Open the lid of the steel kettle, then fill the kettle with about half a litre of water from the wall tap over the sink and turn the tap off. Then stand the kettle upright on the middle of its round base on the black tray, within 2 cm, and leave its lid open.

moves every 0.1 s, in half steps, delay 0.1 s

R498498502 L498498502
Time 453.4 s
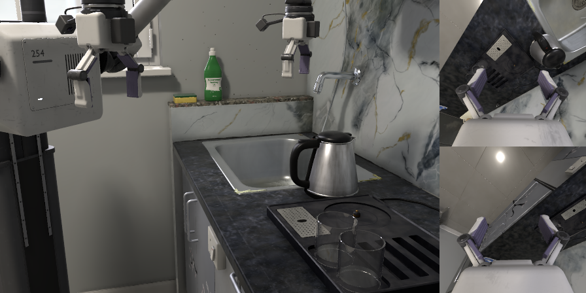C516 R458527414500600500552500585096e397437451 L548527504500600500552500585096e481458545

R498494502 L498492502
R498482502e506488497 L498480502e506492497
R498464502e507470495 L496464502e506474497
R498448502e506458497 L496448502e504462497
R496444502e504458497 L496444502e504462497
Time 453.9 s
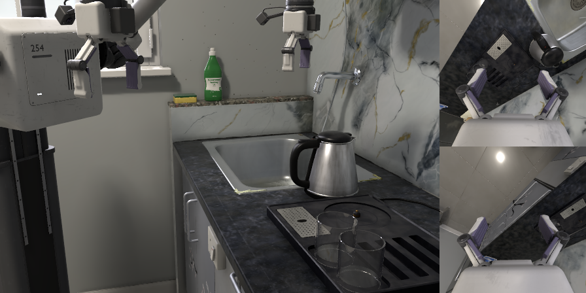C516 R458522414500600500552500585096e397434451 L548522504500600500552500585096e481454546

R498446502e504458497 L498446502e506464497
R498452502e507460495 L498452502e506464497
R498454502e509460495 L498456502e507466495
R498458500e509462495 L498460502e507466495
R498470500e511466493 L496470502e507470495
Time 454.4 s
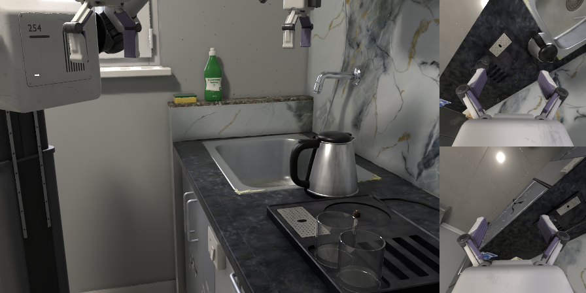C516 R458509414500600500552500585096e397422451 L548510504500600500552500585096e481443546

L496486502
R498496502
hold
hold
hold
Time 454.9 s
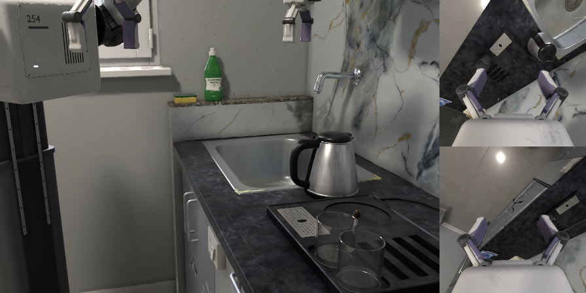C516 R458507414500600500552500585096e397417451 L548507504500600500552500585096e481438545

L501508512501502494500
L505522523501504488493
L511542542502506480500
L517560560503510472489
L519572577502514470500
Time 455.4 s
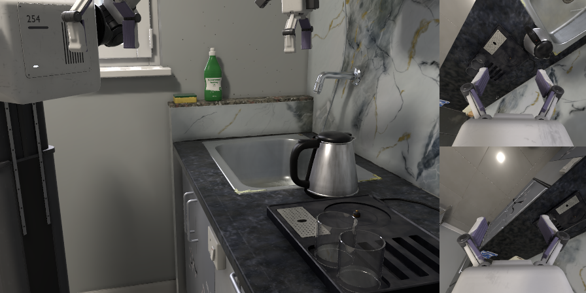C516 R458507414500600500552500585096e397417451 L550514510510600501555494584086e480435548

L516578583501518472495
L512584582499522474500
L507590575495528477495
L500594564488530480500
L494596554484532484495
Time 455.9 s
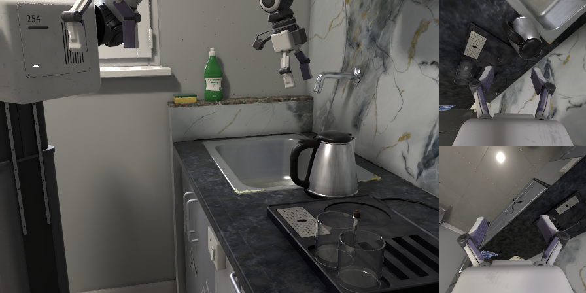C516 R458507414500600500552500585096e397417451 L554535529531595494567483572073e483432562

L485594539479532487500
L481586526479530491496
L484560514481522494500
R496500500 L487538508487514494500
L491524507491508495500
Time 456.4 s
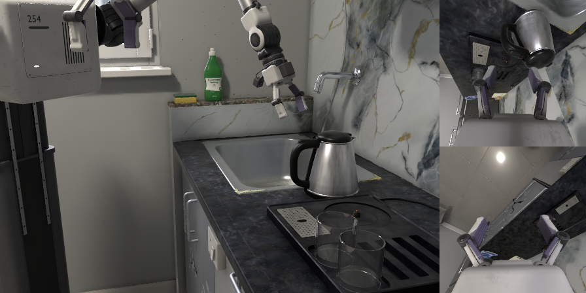C516 R459507414500600500552500585096e397417451 L552555536535589471581487557064e495442579

L487524505490508497500
L483524504490510499500
L483526504490510501494
L485540506482514500500
L483558508474522499489
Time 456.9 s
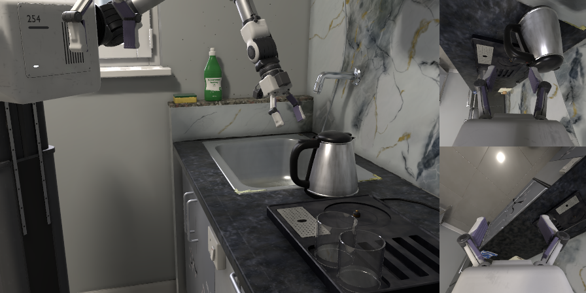C516 R458507414500600500552500585096e397417451 L551562537534585460585490551061e499448585

L485566510468526496500
L490566513468526496495
L499562512468526496500
L503556510472528497500
L505540505480524498500
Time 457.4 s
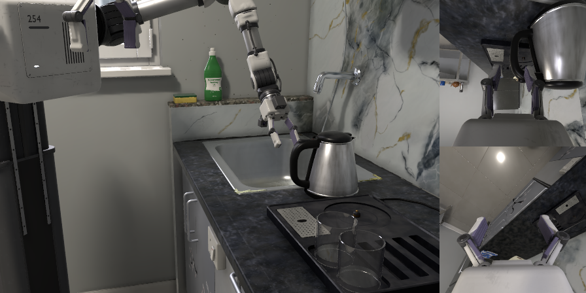C516 R459507414500600500552500585096e397417451 L549579540523571433595500533048e507467595

L504526498488520499500
L502510496
hold
hold
hold
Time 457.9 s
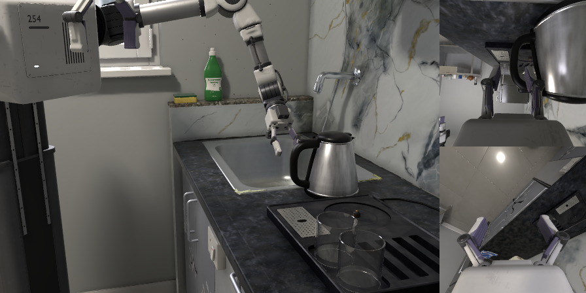C516 R459507414500600500552500585096e397417451 L550584540515565426598501521048e510477593

hold
hold
hold
L494496497
hold
hold
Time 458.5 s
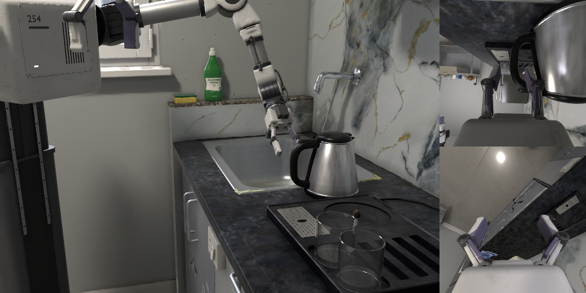C516 R459507414500600500552500585096e397417451 L550584539516565426598501522048e510477593

hold
hold
L498502496
L501508488498500500497
L503518478
L506526470500500498500
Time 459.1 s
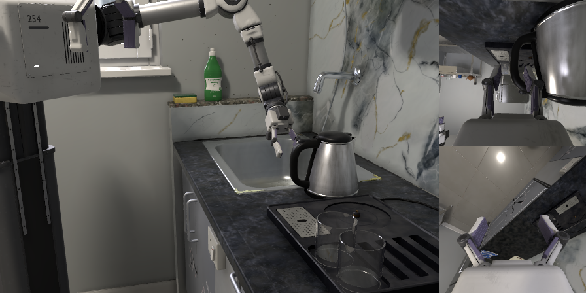C516 R458507414500600500552500585096e397417451 L551585538515565425598501521045e510478592

L506530466
L506530466500500498493
L503522474
L500514482498500498500
hold
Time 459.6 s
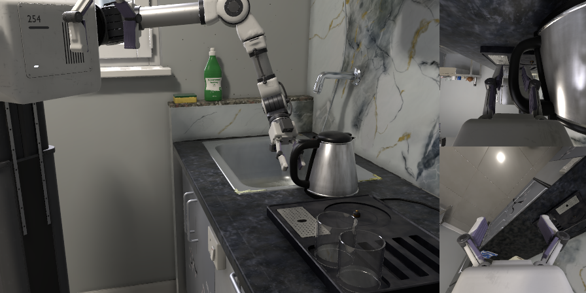C516 R459507414500600500552500585096e397417451 L553592530516565425598501521038e511485581

hold
hold
L498498500500500500462
hold
hold
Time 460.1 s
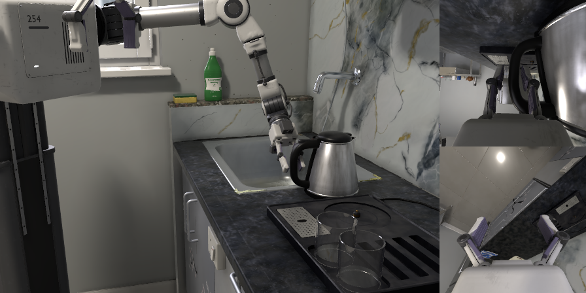C516 R458507414500600500552500585096e397417451 L553593530516564425598500521027e511486580

hold
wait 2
L496484500500500500500
L496470500500502498500
L495446495498506496500
R496498500 L485432488497512492500
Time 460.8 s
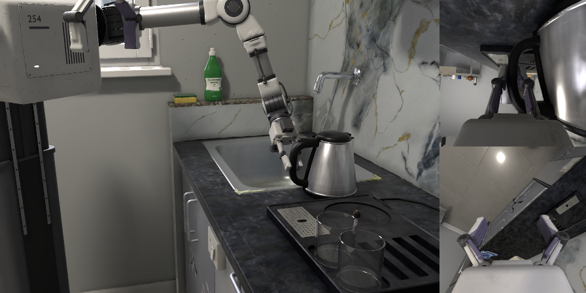C516 R459507414500600500552500585096e397417451 L553591530515564425598502521020e511484581

R504504502500502500500 L468432468497520490500
R518512504500504500490 L446442447497526492500
R537524507502508500500 L430460429499534494500
R555534509502512500484 L419474418500538496500
R563540512502514502500 L416486413500540496500
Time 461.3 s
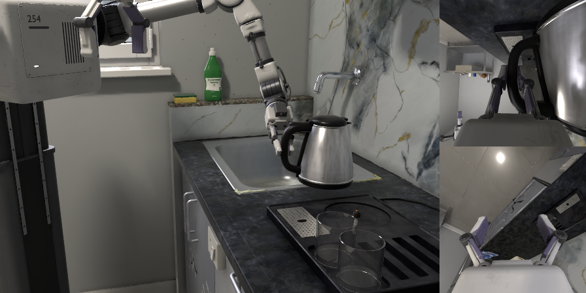C516 R463509415499600500554500584087e402420452 L543578521503562422600499503020e509473578

R565540514502514502493 L412490413498540496500
R563540516504512500500 L410492415498538496500
R562538518504512500493 L407492416498538496500
R563538516502514500500 L408492414498538496500
R565540516502514500493 L410492415497540496500
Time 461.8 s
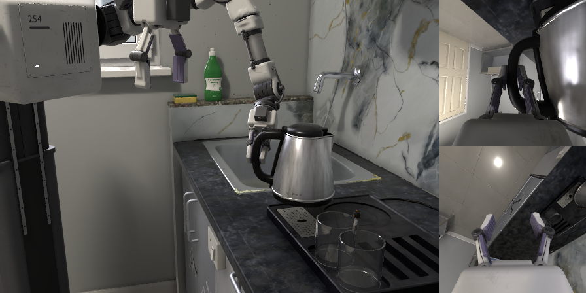C516 R480519418496600503564500577066e418433452 L522577499476563426595500469020e504471556

R565540514502514500500 L412490415497540496500
R567540514502514500493 L412488415497538496500
R565540516502514500500 L412486415497536496500
R563538516502512500493 L411482417496536498500
R563536516502512500500 L411476417494538497500
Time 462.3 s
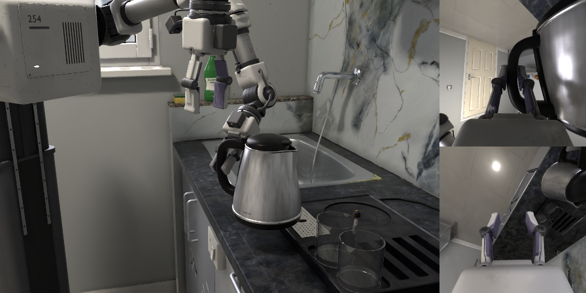C516 R498530422495600505572501569052e431450451 L500575478453563438579500439020e493471532

R557534515502512500500 L417474421494536497500
R539526511502510498500 L435478438495526495500
R521516509 L455482458494518497500
R507504507500502498500 L476484479494508497500
R499500506500502500497 L489490495
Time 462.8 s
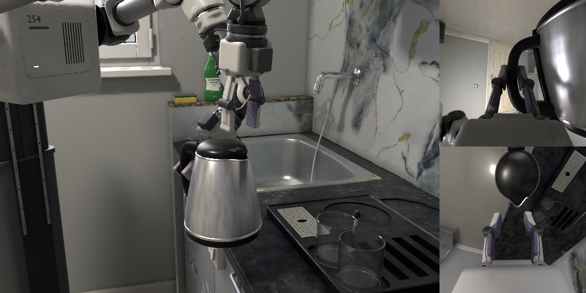C516 R511537424494600507578500563044e439472449 L482571461438563453560500420020e479473516

hold
hold
R492498503
L500496502495500495500
hold
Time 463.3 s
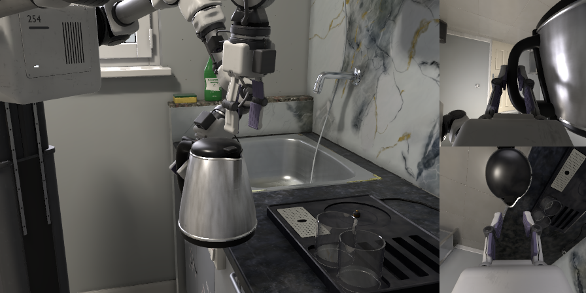C516 R512538424494600507578500562041e440475448 L481571460437562453559500420020e478472515

L500494502495500495500
hold
hold
L498496502
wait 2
L498496504494500497500
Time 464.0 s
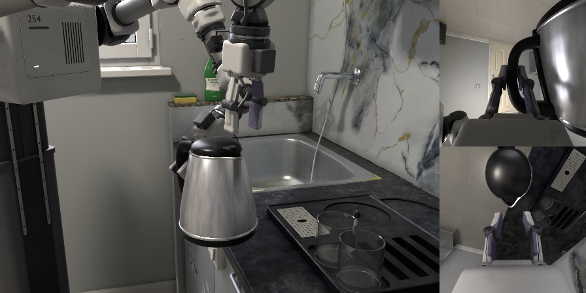C516 R512538424494600507578500562041e440475448 L481571460438563453559498420020e478472515

hold
L500496504
hold
hold
hold
R489506505500500498500
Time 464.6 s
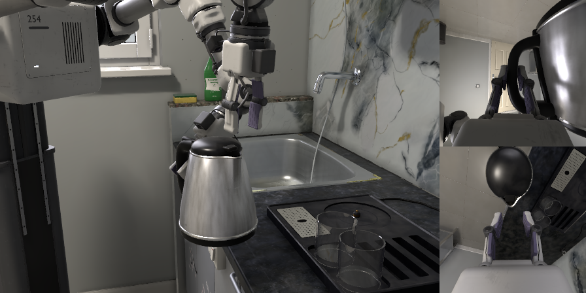C516 R512538424494600507578500562041e440475448 L481571460438562452559498420020e478472516

R487516506
R483530508500500496500
R481538510
R481538510500502496500
R487528508500502498495
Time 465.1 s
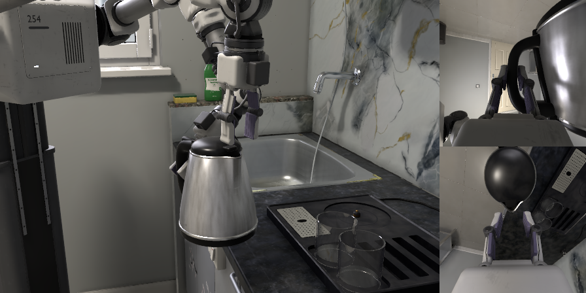C516 R509544425496600508578498562041e439470449 L481571460438562452559498420020e478472516

R488514513500500498500
R486506514
R488498513
hold
hold
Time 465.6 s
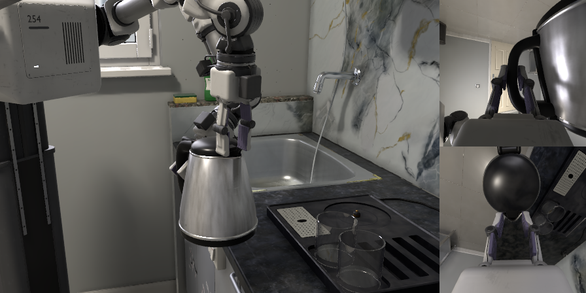C516 R507548427498600508579497562036e438467451 L481571460438562452559497419020e478472516

R496500503500500500477
hold
hold
hold
hold
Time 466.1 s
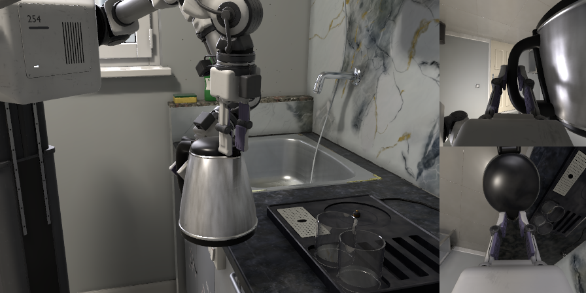C516 R507548427498600508578497562024e438467451 L481571460438562452560497420020e478472516

hold
R494492503
R493486505498502500500
R493478505496502498500
R493472507496500498500
R491468507496500498500
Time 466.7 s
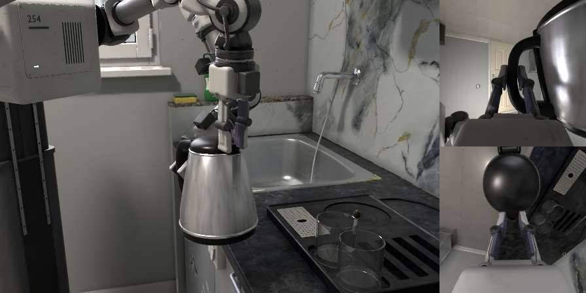C516 R507546427499600506579497562024e438464452 L481571460438562451559495420020e478472516

R489466509496500498500
R489464511496500498500
R489464511
R488458513498500498500
R488458513496500498500
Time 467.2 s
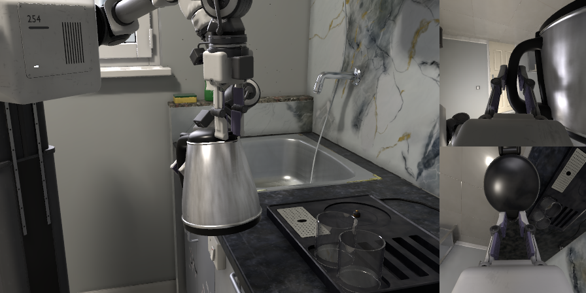C516 R505541429502600502579497562024e436456456 L482570460440562449559491420022e478471516

R489458511496500498500
R489462511496500498500
R491462511
R491464509498500498500
R495470505
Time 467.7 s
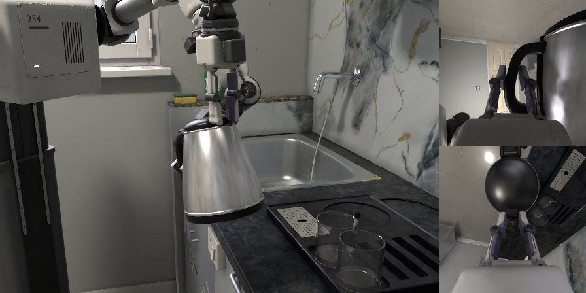C516 R503535432504600498579498561023e433449461 L482569460441561448560490420026e478470516

hold
hold
hold
R498476502
R498470504
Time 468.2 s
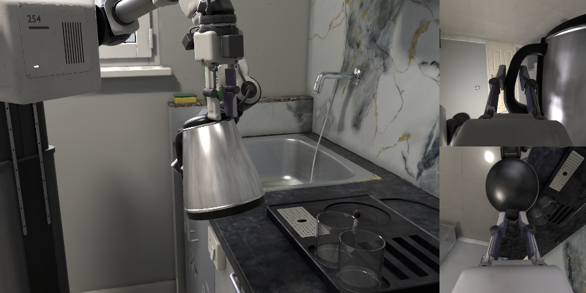C516 R503534432504600498579498561023e432447462 L482569460441561447560490421027e478470516

R498466504
R498468502
R496488502 L494504501508502503500
L498498502
hold
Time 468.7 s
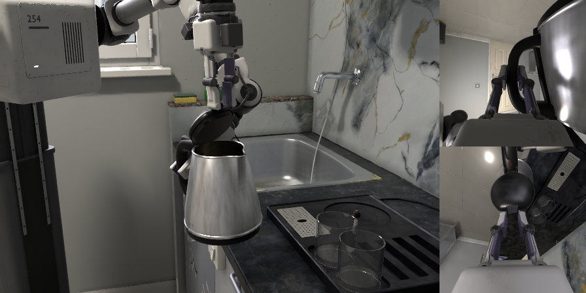C516 R502529433504600498579497561022e431445462 L481570460438562453560499420020e478472516

hold
hold
R500502498496500498510 L505502493
R503500494493500495500 L515506478
R505498491491500493500 L529510463
R505498491489500491500 L538510454
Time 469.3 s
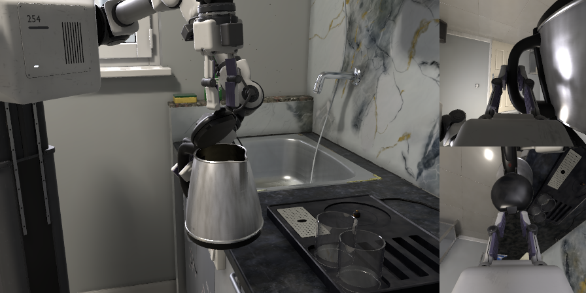C516 R503529432506600496579498562032e431445463 L483572458437562454559500419020e479475515

R505502491487500488500 L542510449
R503504492487500488490 L540510450
R500500496491500493500 L533506462
R498500500 L521502474
L512498487
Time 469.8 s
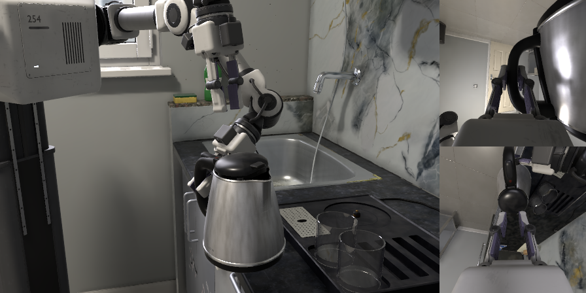C516 R505530429514598487579497562021e430443465 L492575446437563455559501419020e482492515

R496498502500500500521
R498496500498500498500
R500494496496500498500
R505480491 L498494502495500495500
R508464483
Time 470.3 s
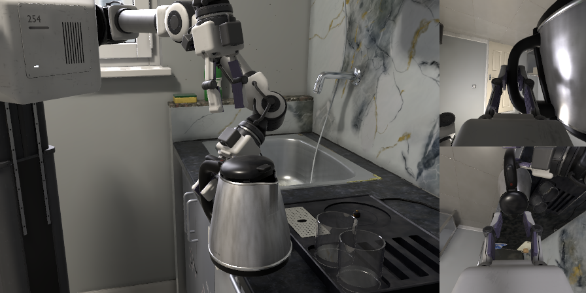C516 R505530429515598485579497562043e430443466 L494576444437563454559500420020e482495515

R506468487 L498494502
hold
hold
hold
hold
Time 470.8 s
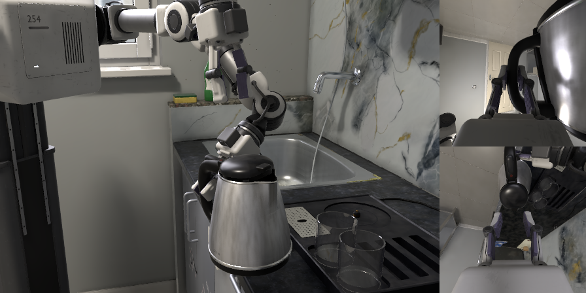C516 R507525426515598485579497562043e430443464 L494576444438563453559499419020e482494515

hold
R496496503
R493496505
hold
L498494504495500495500
hold
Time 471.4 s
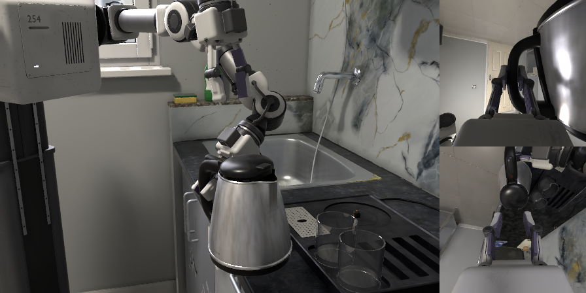C516 R506525426515598485579497562043e429442464 L494576444438563453559499419020e482494515

hold
R500506502504500502500 L493492509496502498500
R504516500509500507500 L485490520494502499500
R508530497516500514500 L473486537494502501500
R511540495520498521500 L462484550494504503500
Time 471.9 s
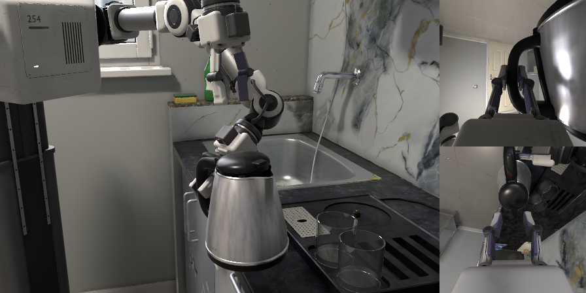C516 R507527426512599489579498562043e431445462 L492575447437561452559497419020e482491515

R511544495522498521500 L457480555496506503500
R508540497522500519500 L457480555496506503500
R504530500516500514500 L464484546496504503500
R500518502509500509500 L476488531496504502500
L488490519
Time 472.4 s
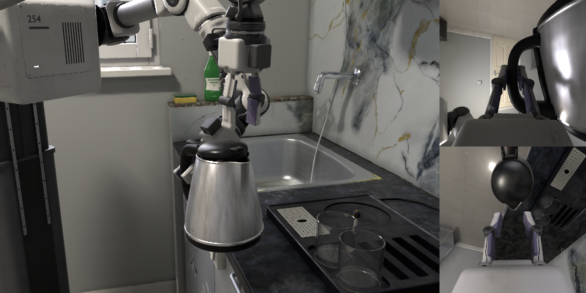C516 R511537425496600506578500562043e439468450 L483572459433557453557498418020e481478516

hold
R494498503
L498496502
hold
R494504503502498500500
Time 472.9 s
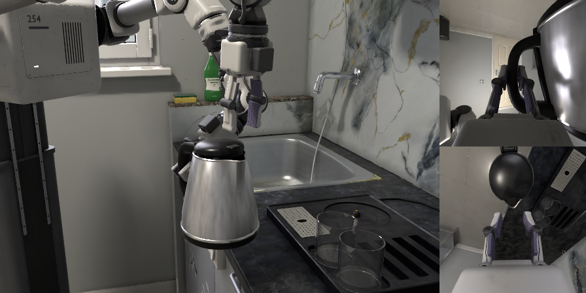C516 R511537425495600507578500562043e439472449 L482572460433557453556499417020e481477517

R494514503
R492530503504498498497 L498494502494500497500
R492546503506498499500
R491552505506498499500
R491546505
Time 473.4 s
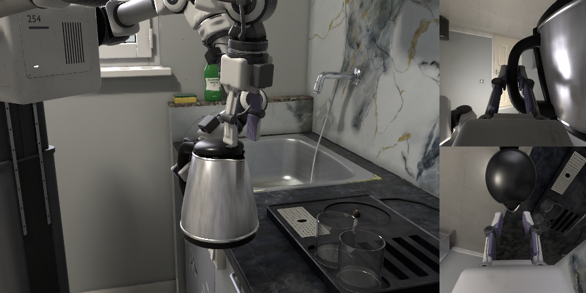C516 R511545425494599510577498563040e440476448 L482572460432557453556498417020e481477517

R489530509502500498497 L500496502
R484514514
R484500516
hold
hold
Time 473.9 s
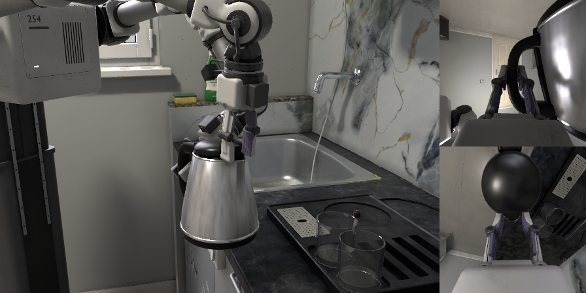C516 R509550427495599512577496563037e440475448 L482572460432557453556498417020e481477517

hold
R494500501500500500477 L500496500
hold
hold
hold
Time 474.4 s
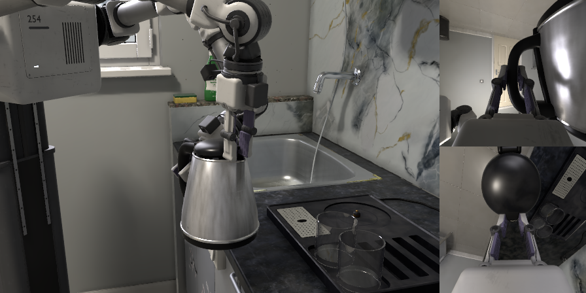C516 R509551427495599512577496563023e440474448 L482572460432557453556498417020e481478517

hold
hold
R496498503
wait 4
R493496505
hold
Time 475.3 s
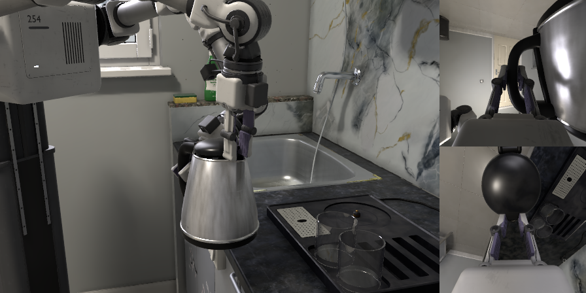C516 R509551427495599512577496564023e440475448 L482572460432557453556498417020e481478517

hold
R494498503
hold
hold
R494492503498500500500
R494484503
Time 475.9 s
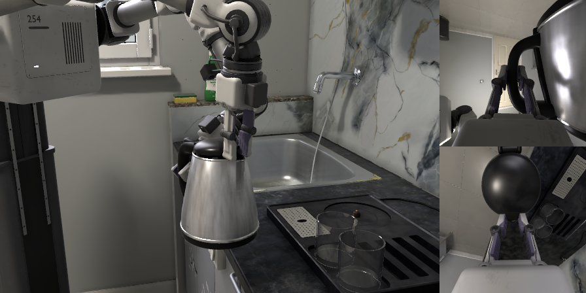C516 R509550427495599512577496564023e440474448 L482572460432557453556498417020e481477517

R491476505496500498500
R491472505496500498500
R489472507496500498500
R489470507496498498500
R489470509496498498500
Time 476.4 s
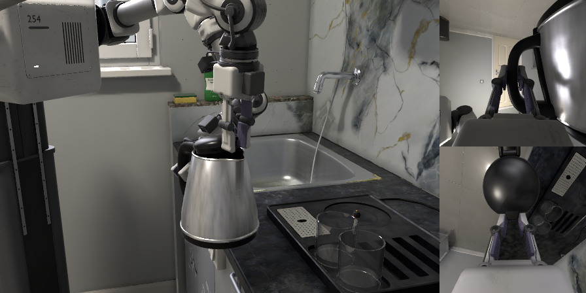C516 R508546427498600508578497563022e438467450 L482572460433557453556497417020e481477517

R489470511496498498500
R487472510496500498500
R487472510496500498500
R487474510
R487474510496498498500
